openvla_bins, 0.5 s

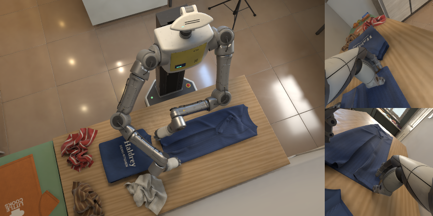R 60 365 1582, -1 33 95, 94 -31 12, 28, tips 15 28 134, 25 73 135, 6 72 135, -11 73 132. L -5 182 1648, 0 32 95, 94 -32 11, 28, tips 15 -29 135, 25 -73 135, 6 -73 135, -11 -73 132. Base. Camera 2459, 0 -33 -94

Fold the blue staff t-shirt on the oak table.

128 133 144 128 128 128 70 128 128 128 128 128 128 128 128 128 128 128 128 127 133 143 128 128 128 68 128 128 128 128 128 128 128 128 128 128 128 128 128 128 128
